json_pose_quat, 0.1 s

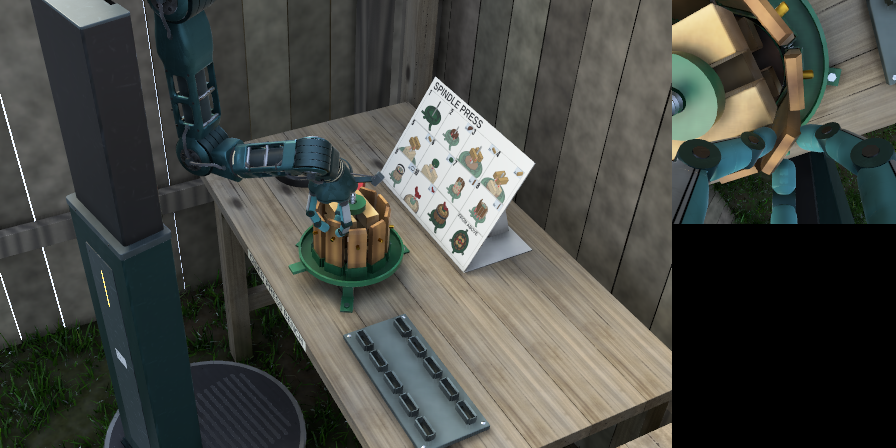R 262 -212 185, 7 3 -100, -92 -38 -7, 19, tips 0 -15 154, 17 10 154, -17 10 154. Base. Camera -620 -1279 1302, 50 60 -63, 77 -64 1
{"arm": {"position": [0.262, -0.212, 0.185], "rotation": [0.029, -0.831, 0.555, -0.020], "gripper": 0.019, "thumb": [0.000, -0.015, 0.154], "index": [0.017, 0.010, 0.154], "middle": [-0.017, 0.010, 0.154]}, "base": [0.000, 0.000, 0.000]}

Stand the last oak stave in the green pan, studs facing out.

{"arm": {"position": [0.262, -0.213, 0.186], "gripper": 0.023, "thumb": [0.000, -0.013, 0.153], "index": [0.021, 0.012, 0.153], "middle": [-0.020, 0.011, 0.153]}}
